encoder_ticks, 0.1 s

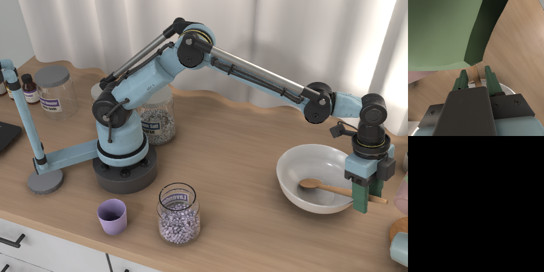R joints -50 48 110 -8 79 36, 381 412 87, 23 6 -97, 25 -97 0, 40. Camera 752 -139 769, -68 32 -66, 43 90 0
1476,2590,3294,1957,2948,2460,40

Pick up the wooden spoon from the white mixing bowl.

1476,2590,3294,1957,2948,2460,0
